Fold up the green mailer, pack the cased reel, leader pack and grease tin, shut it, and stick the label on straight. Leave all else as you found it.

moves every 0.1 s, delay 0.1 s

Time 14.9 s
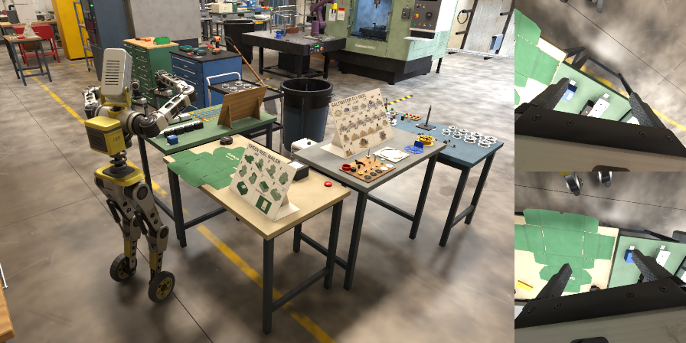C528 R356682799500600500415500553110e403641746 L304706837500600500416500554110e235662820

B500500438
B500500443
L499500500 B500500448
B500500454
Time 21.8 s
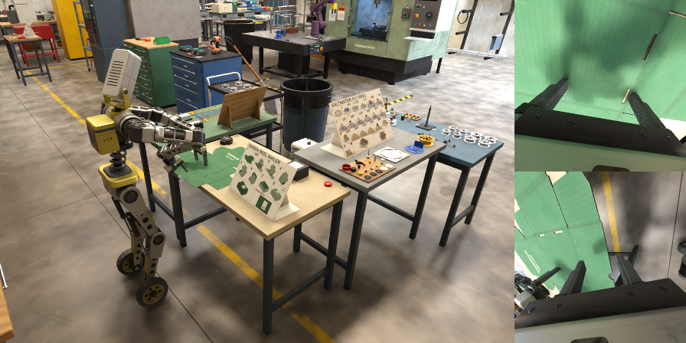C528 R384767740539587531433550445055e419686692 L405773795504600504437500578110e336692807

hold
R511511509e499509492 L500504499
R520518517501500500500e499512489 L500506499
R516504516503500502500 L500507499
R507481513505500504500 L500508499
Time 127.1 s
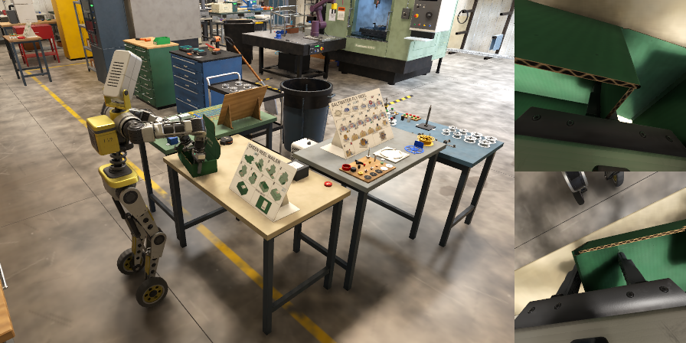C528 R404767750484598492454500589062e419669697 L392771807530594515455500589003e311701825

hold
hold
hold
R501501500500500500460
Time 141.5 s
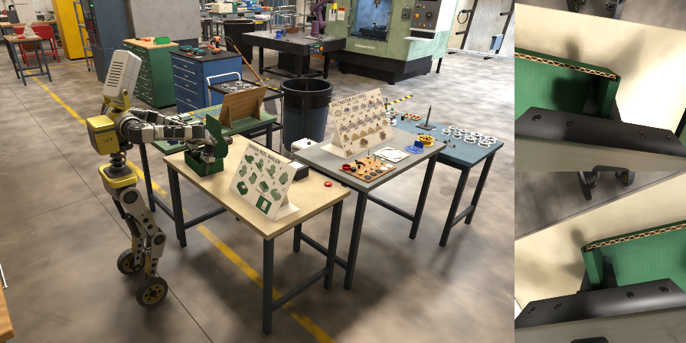C528 R417770749483598489445500584009e419678695 L386771799486599491445500584010e326698817

L496517498497499505500
L495515498
L496507498
L496498497
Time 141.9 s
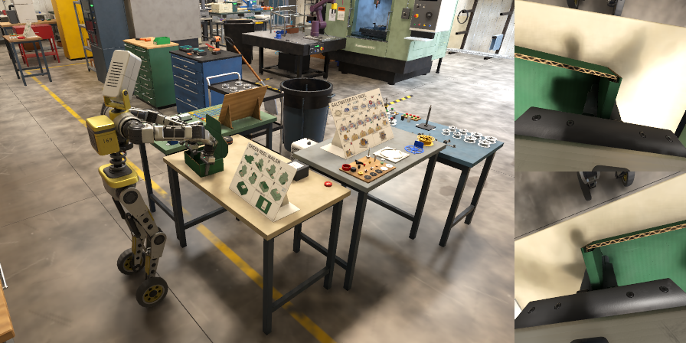C528 R417770749483598489445500584009e419678695 L386772799487599492445500584010e326698817

L496497497
hold
hold
L499500500
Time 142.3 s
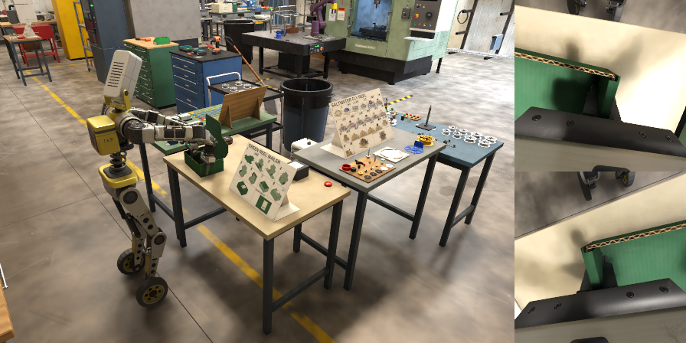C528 R417770749482598489445500584009e420678695 L385771798484598489445500583010e326698817

hold
hold
R500501501500500500523 L499500500499500501523
hold
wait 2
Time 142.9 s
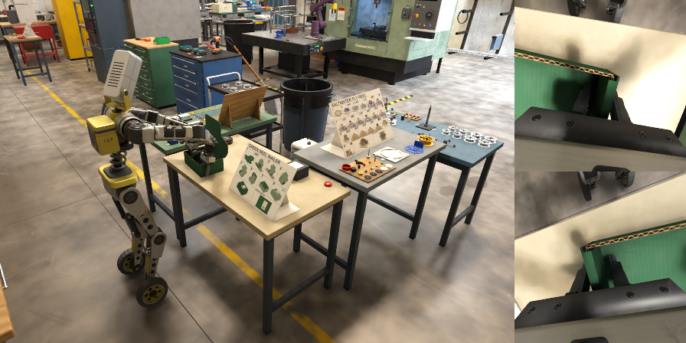C528 R417770749482598489445500583032e419678695 L385770798483598488445500583033e326698817

hold
hold
R505478502 L505474503500500501540e504484504
R509455505 L509447507500500501540e505471509
R510442506500500499500 L506434510500503500540e502467512
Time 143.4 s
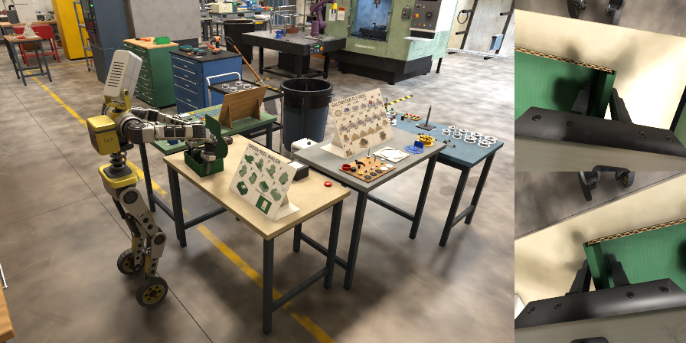C528 R419765750482598489445500584032e420677695 L386763799483598489445500583046e326696818

R507445502500500499500 L495440512501507501540e495471514
R504448492503499496500e502464476 L474452518501514502538
R500454479506498492500 L454465523502522503500
R496463465508498487500 L443472526502526504500
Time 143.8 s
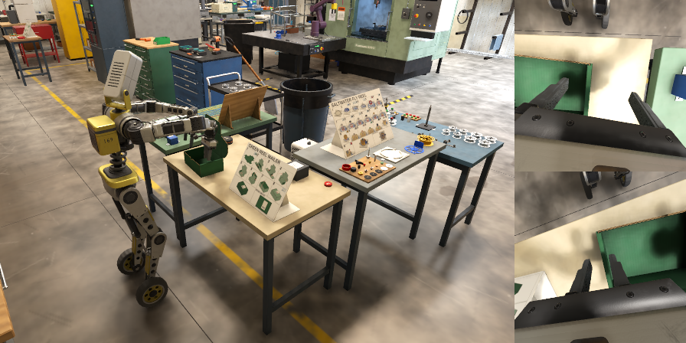C528 R421742749487599492444500583032e421663689 L380740806480598493458498591110e323683824

R494475457509498485500 L442473527502527504500
R493488456510497485500 L444475529502527504500e452475522
R493497462510496486500e490503443 L445477533502528505500e452473518
R494500478506497491500e493508465 L450483542502530505500e451481513
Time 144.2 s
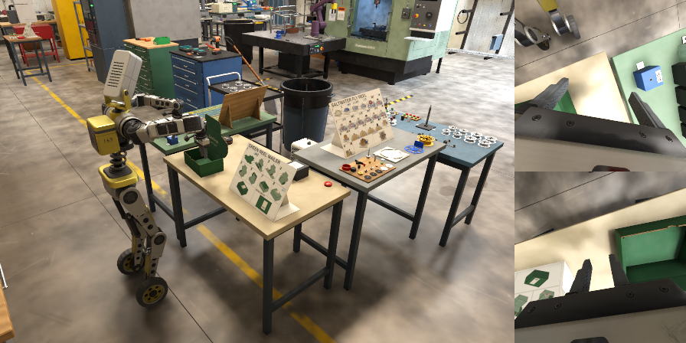C528 R419732731509599506441500581032e420653663 L356729817475597505496493600110e304675835

R497500493502499497500 L456490551503532505500e452489508
R500500501 L464497559503533505500
L469500562503533505500
L472501562503532505500
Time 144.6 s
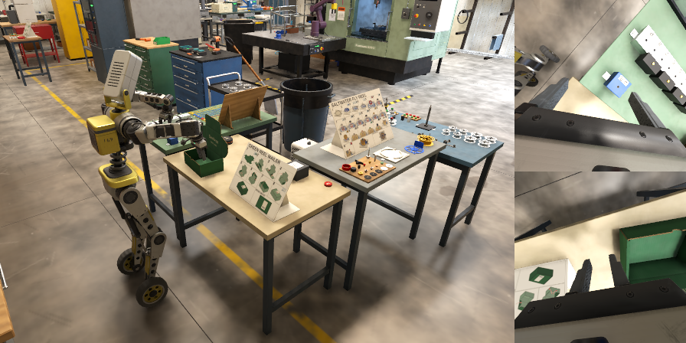C528 R418732728514598511440500580032e418655654 L338725839475594521542491590110e283670839

L472502563503532505500
L473503563503532504500
L473502563503532504500
L473502562503532504500
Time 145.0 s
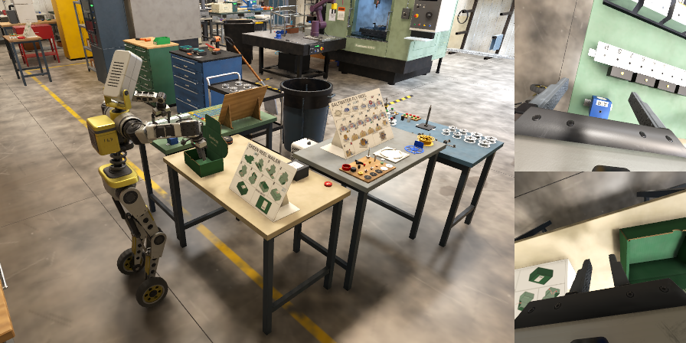C528 R418732728514599510440500580032e418655654 L326726865482592535579492561110e266670837

L473502562503532504500
L474502562503532504500
L474502562504532504500
L474502561504531503500
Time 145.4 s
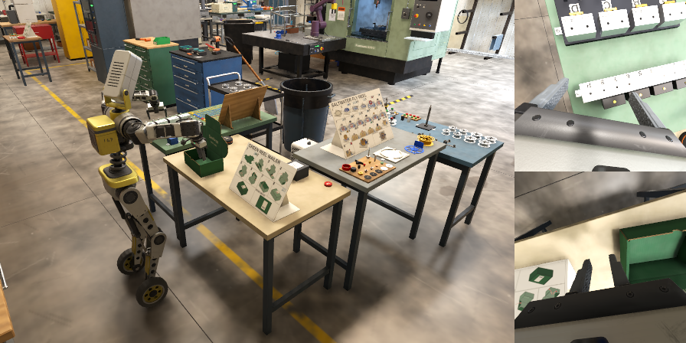C528 R418732728514599510440500580032e418655654 L314727891495590544598496519110e254670834

L476501557503529503500
L485500537502519502500
hold
hold
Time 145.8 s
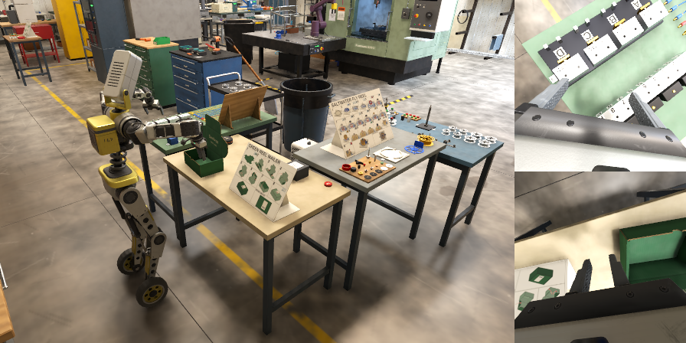C528 R418732728514599510440500580032e418655654 L305727910507589546599500485110e252671833

L501500500
hold
hold
hold
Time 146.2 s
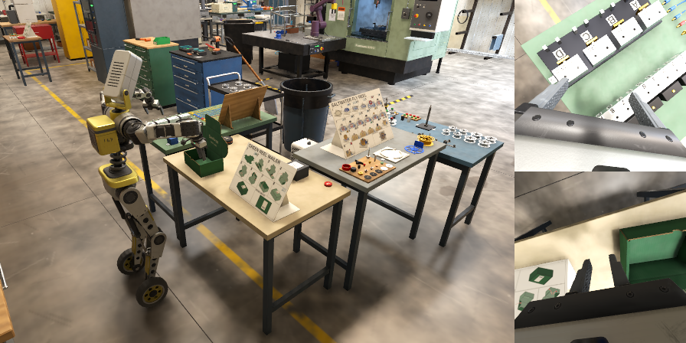C528 R418732728514599510440500580032e418655654 L305727910507588546599500485110e252671833

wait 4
B501500497
B502500488
R500500500 B505500475
R500500499 L502500500 B508500461
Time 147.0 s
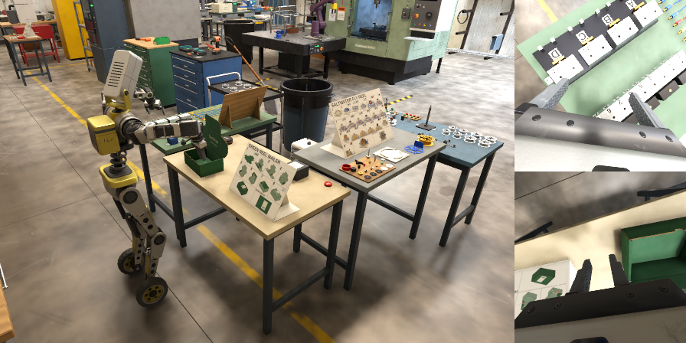C528 R419732726514599510442500581032e418655653 L310727910508588546599500483110e254671834

L503500500 B510499450
R501500499 B512499440
L501499499 B514499432
R500500499 B515499426
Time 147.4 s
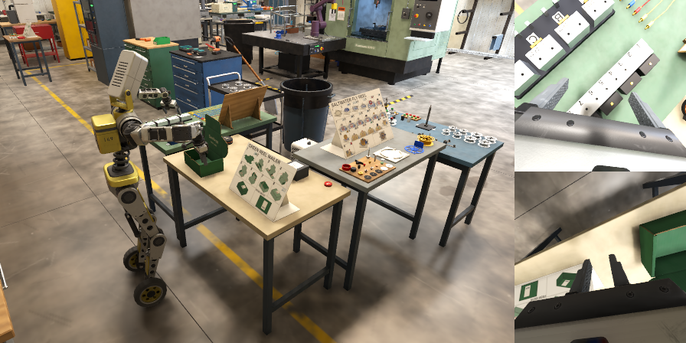C528 R424732710515599508455500589032e412655640 L345727909515588544595500468110e275671842

B515499423
R500500499500501500500 B515499423
L500500500 B515499425
B514499429
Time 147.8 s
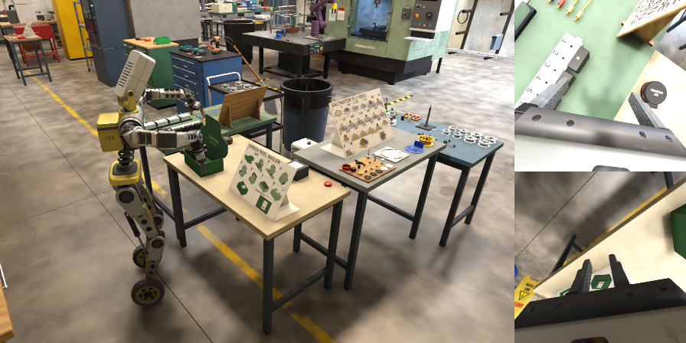C528 R426732686517599504477500597032e398655621 L395727898525588540585500448110e310671848

B513499436
B511500445
R500500501 B509500455
L498500501 B506500467
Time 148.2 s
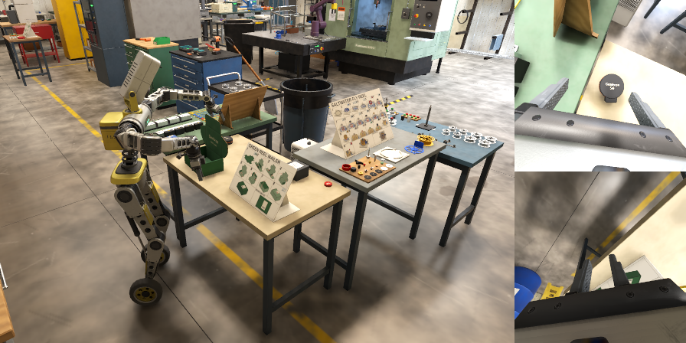C528 R423732667517599501495500600032e383655607 L432727881531588535574500433110e342671848

R500500501 B504500480
hold
R500500501500499500500 L499500502
hold
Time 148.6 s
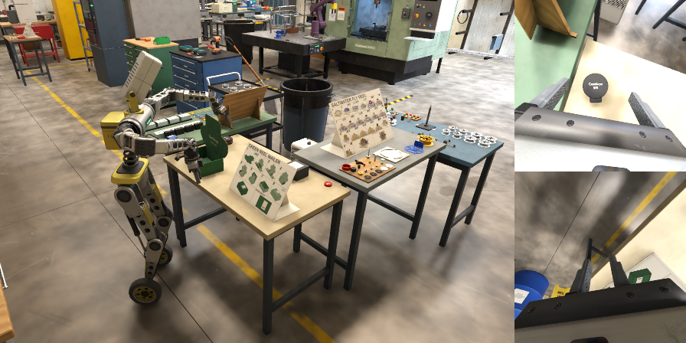C528 R422732662517599500500500600032e378655604 L441727876533588533571500429110e352671846

L499500500
hold
L500500500
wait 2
L501526500
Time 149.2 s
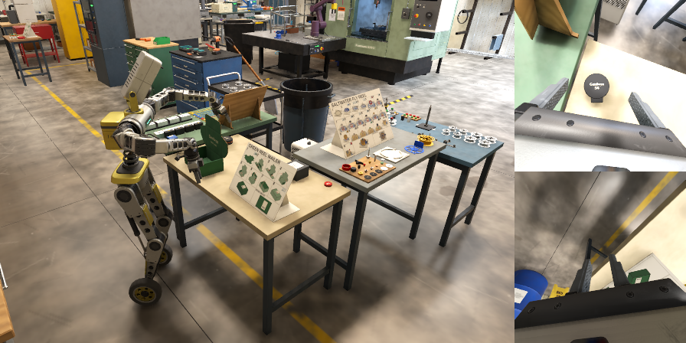C528 R422732663517599500499500600032e378655604 L440727876533588533571500429110e351671846

L501553500
L501567500
L501561499
L500537499
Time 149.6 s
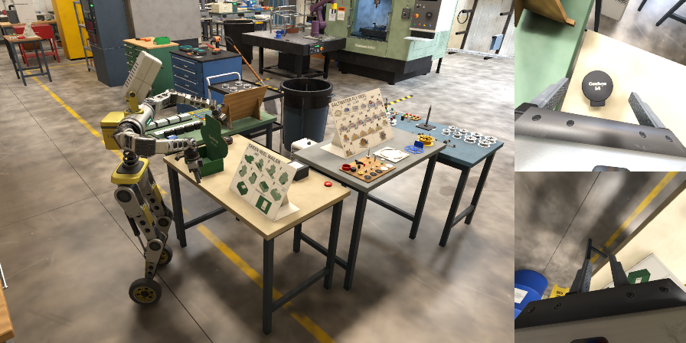C528 R422732663517599500499500600032e378655604 L441745876533588533571500429110e355675845

L500513499
hold
hold
hold
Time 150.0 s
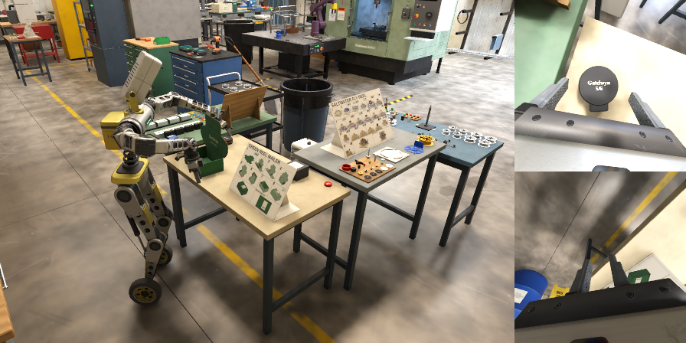C528 R422732663517599500499500600032e378655604 L441755876533588533571500429110e358678844

hold
L503521503500499500500
L506541506500497500500
L506541506
L503526504
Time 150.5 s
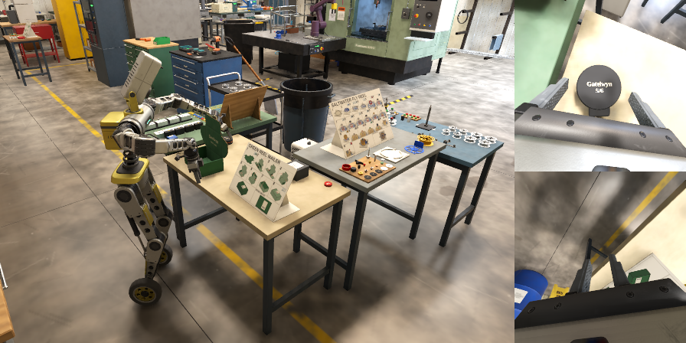C528 R422732663517599500499500600032e378655604 L442763877532588534572500431110e362682842

L501511502
hold
L501500500
hold
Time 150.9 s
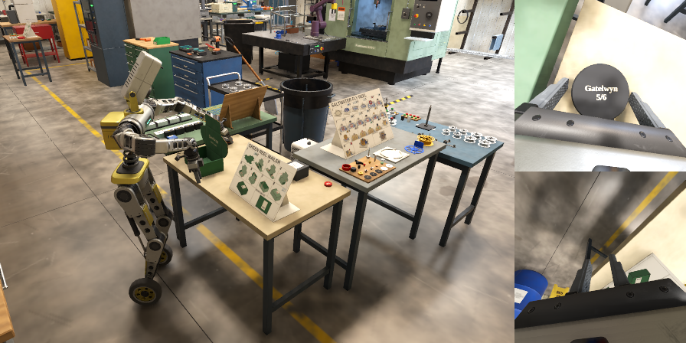C528 R422732663517599500499500600032e378655604 L443770878532588534573500431110e366686839

L500500500500500500476
hold
hold
hold
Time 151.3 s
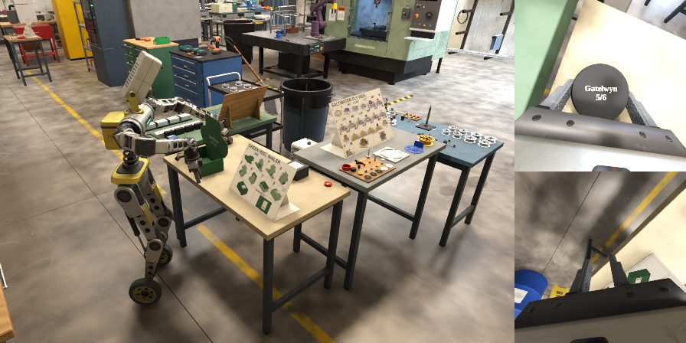C528 R422732663517599500499500600032e378655604 L443770878532588534573500431090e366686839

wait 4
L500496499
L498474497e490484509
L497449494e479471514
L494437488500501500500
L494438481500503500500
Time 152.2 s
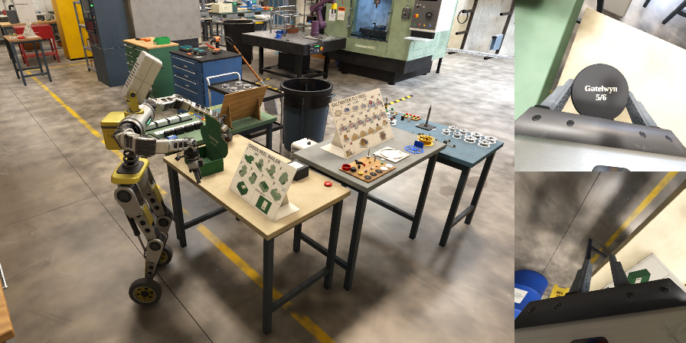C528 R422732663517599500499500600032e378655604 L442760877532588534573500431090e362680842

L494441475500505500500
L494442471500506500500
L494443469500506500500
L494444468500506500500
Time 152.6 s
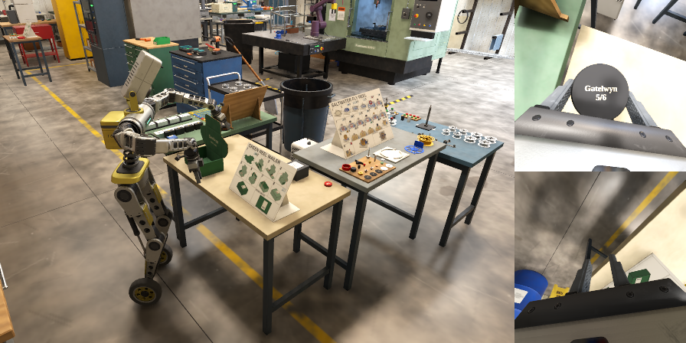C528 R422732663517599500499500600032e378655604 L440735867534588532568500427090e350672846

L494444468499506500500
L494444468499506500500
L494443468500506500500
L494444467500506500500
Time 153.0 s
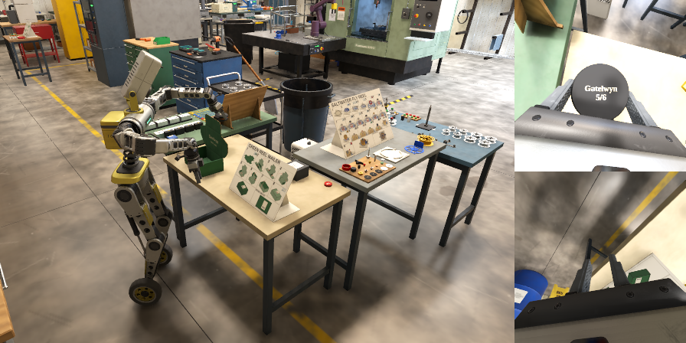C528 R422732663517599500499500600032e378655604 L437711854537588529562500421090e346669847

L494445464500507500500
L493449461500507500500
L492458453500508500500
L490470446500509501500e515489495
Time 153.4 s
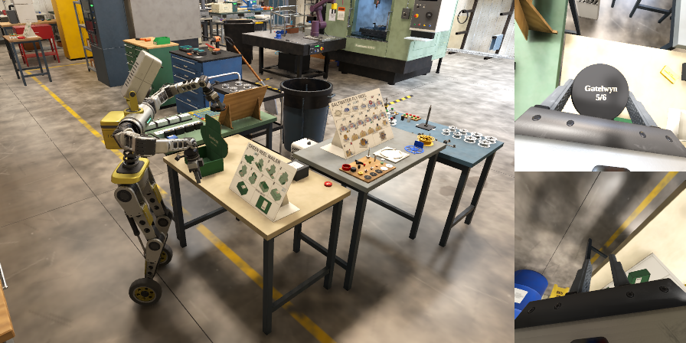C528 R422732663517599500499500600032e378655604 L435689839540588525554500416090e349666847

L489483440500510501500
L488492437500510500500
L487498435500510500500
L487500435499509500500
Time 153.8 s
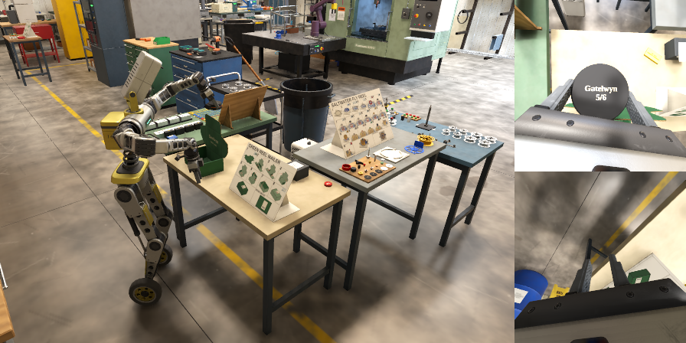C528 R422732663517599500499500600032e378655604 L431681815543588520542500409090e356662845

L488501435499509500500
L488503437500510501500e532488483
L489516443500510501500e528492484
L491532452499509500500e523502486
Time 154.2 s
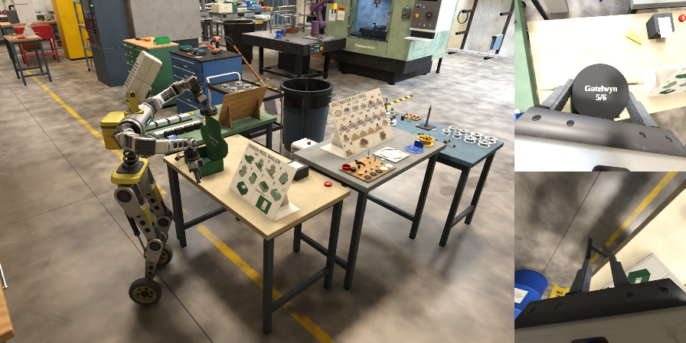C528 R422732663517599500499500600032e378655604 L426681788545588514530500404090e368658839

L494548470499506500500e513513494
L497558487500504500500e504521500
L499563497500503500500e497525505
L499563499499503500500e495525505
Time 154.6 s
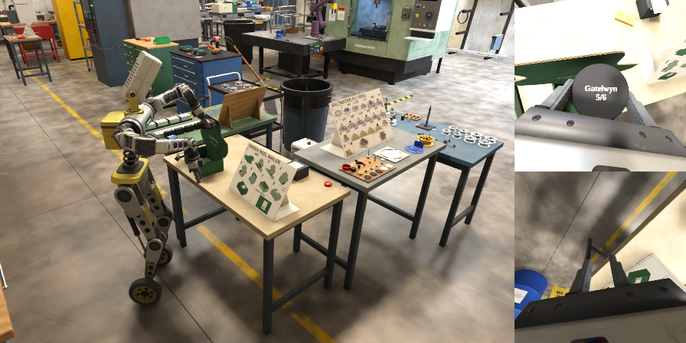C528 R422732663517599500499500600032e378655604 L424700774546588510520500402090e375662836

L499562500499503500500
L499562500
L500563501500502500500
L500559501500502500500
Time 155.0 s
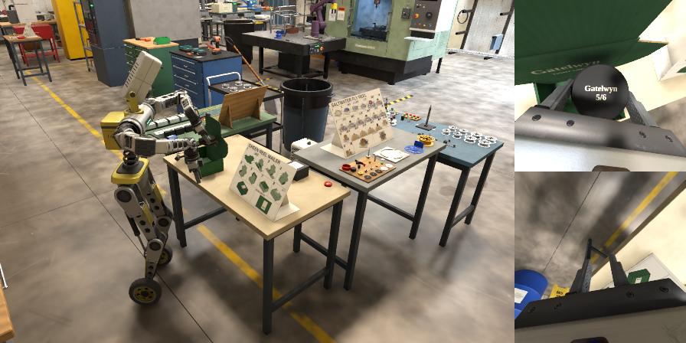C528 R422732663517599500499500600032e378655604 L424727774546588507517500401090e373673837

L500537500500502500500
L500513500
hold
hold
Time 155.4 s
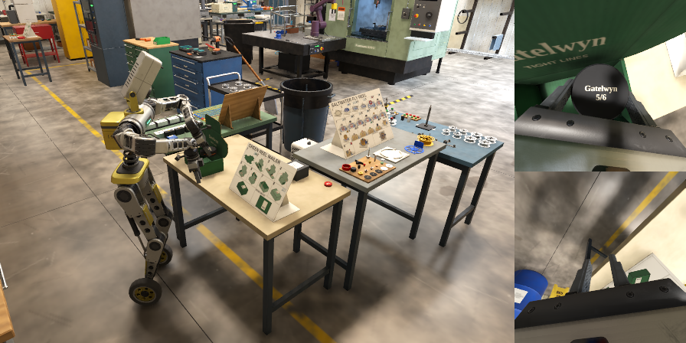C528 R422732663517599500499500600032e378655604 L424743773547588506514499401090e373680836

hold
L500521501
L499543501
L498555501
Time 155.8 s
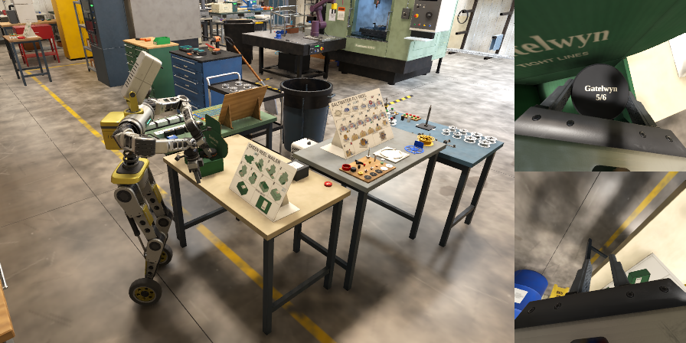C528 R422732663517599500499500600032e378655604 L424749774546588506514500401090e373681836

L499551501e505519491
L499536500
L499520500
L500508500
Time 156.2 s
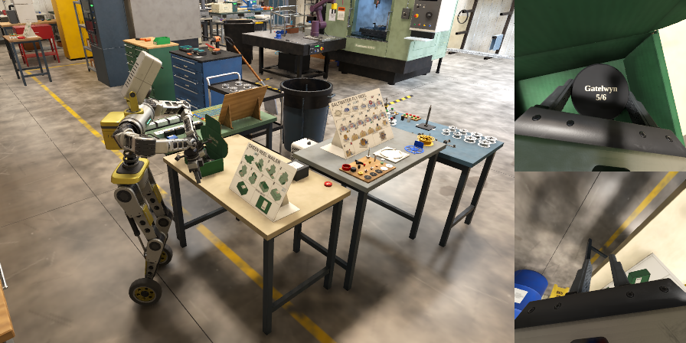C528 R422732663517599500499500600032e378655604 L423768774547588506514500401090e375689833

hold
L500499500
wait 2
Le506492498
Le511486496
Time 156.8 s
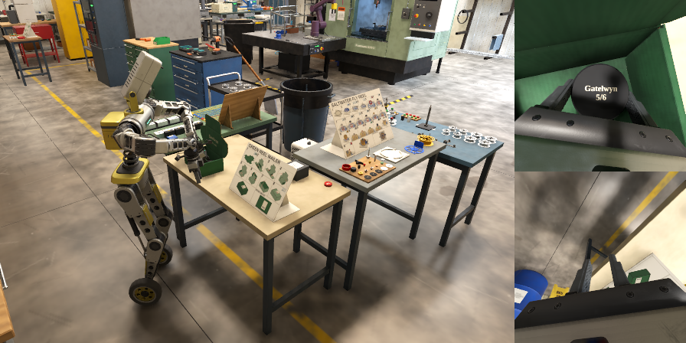C528 R422732663517599500499500600032e378655604 L423769774546588506514500401090e375691832

Le515482493
Le515481493
Le515480492
Le515481490
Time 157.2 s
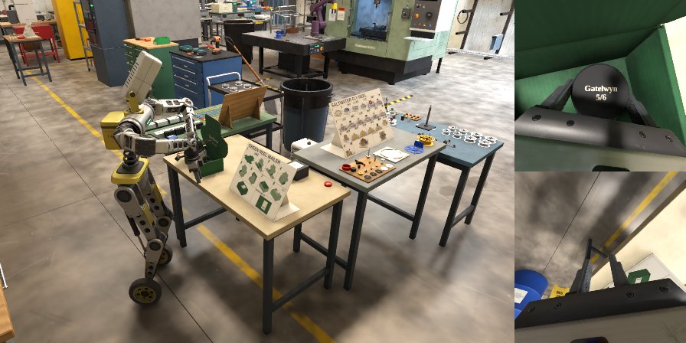C528 R422732663517599500499500600032e378655604 L423769774547588506514500401090e381684830

Le515481489
Le512485490
hold
hold
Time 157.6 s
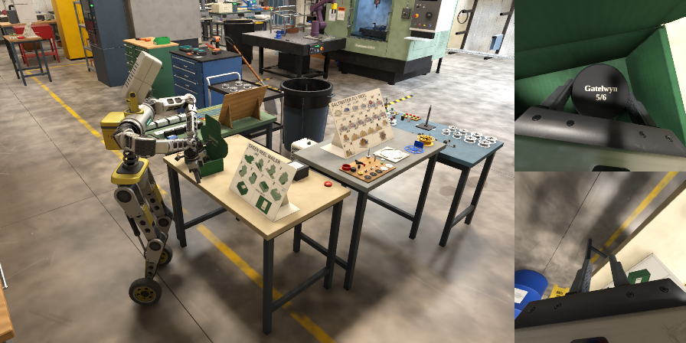C528 R422732663517599500499500600032e378655604 L423769774547588506514500401090e387676826

hold
hold
L500500500500500500513
hold
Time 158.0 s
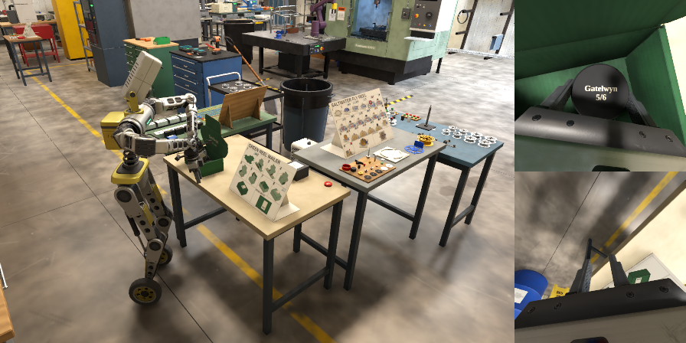C528 R422732663517599500499500600032e378655604 L423769774547588506514500401092e387676826

hold
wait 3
L500496500
L500474500e488496511
L500449500501500500500e479488521
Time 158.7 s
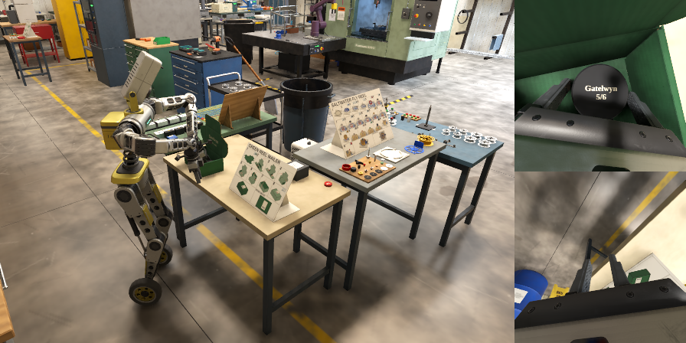C528 R422732663517599500499500600032e378655604 L423768774546588507514500401103e387675826

L498437500
L497436499
L498436499500498500500
L499436499500497500500
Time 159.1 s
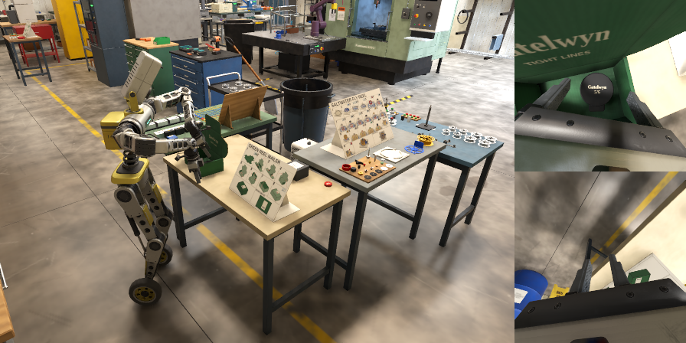C528 R422732663517599500499500600032e378655604 L422741774547588507515500401103e378667834

L500436499500496500500
L500437500500495501500
L500437500499495501500e490472500
L501437502499495500500e490473499
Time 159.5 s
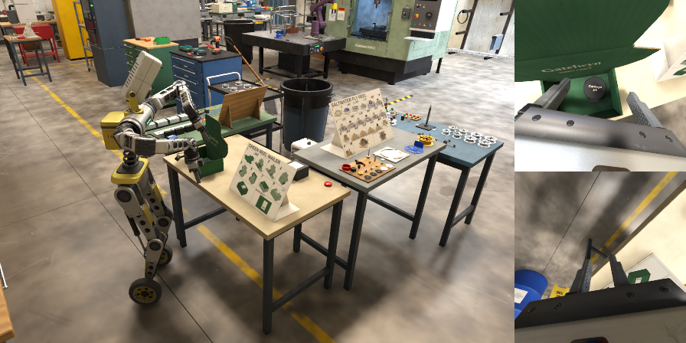C528 R422732663517599500499500600032e378655604 L422714774546589510521500402103e373656836

L505441512499491500500e488479501
L509449525498485501500
L515467542498479502500
L519484554497475502500e484503509
